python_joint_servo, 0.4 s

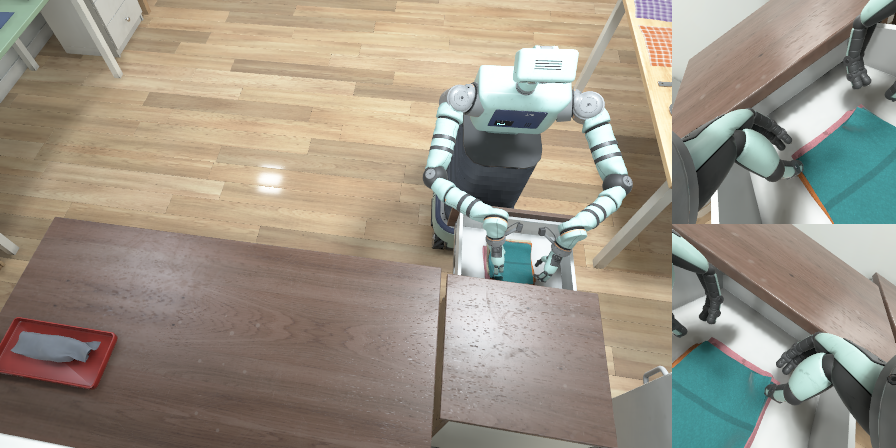R joints 75 28 -41 76 72 -92 85, 661 -40 765, -18 27 -94, 98 -4 -20, 26, tips 13 20 105, 18 59 105, 3 58 105. L joints 76 40 -50 76 80 -80 73, 667 94 754, -21 -24 -95, -98 5 20, 26, tips 13 -20 104, 18 -59 105, 3 -59 105. Torso joints 122. Base. Camera 1473 -466 2284, -52 -10 -85, -13 99 -4
right.servo_j([1.307, 0.495, -0.715, 1.321, 1.256, -1.612, 1.484])
right.gripper.move(0.026)
right.move_thumb(0.013, 0.020, 0.105)
right.move_index(0.018, 0.059, 0.105)
right.move_middle(0.003, 0.058, 0.105)
left.servo_j([1.333, 0.689, -0.869, 1.331, 1.404, -1.403, 1.283])
left.gripper.move(0.026)
left.move_thumb(0.013, -0.020, 0.104)
left.move_index(0.018, -0.059, 0.105)
left.move_middle(0.003, -0.059, 0.105)
torso.move(0.122)
base.move(0.000, 0.000, 0.000)

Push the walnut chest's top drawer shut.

right.servo_j([1.297, 0.560, -0.708, 1.542, 1.261, -1.725, 1.637])
right.move_index(0.017, 0.060, 0.105)
right.move_middle(0.003, 0.059, 0.105)
left.servo_j([1.331, 0.792, -0.849, 1.568, 1.387, -1.469, 1.438])
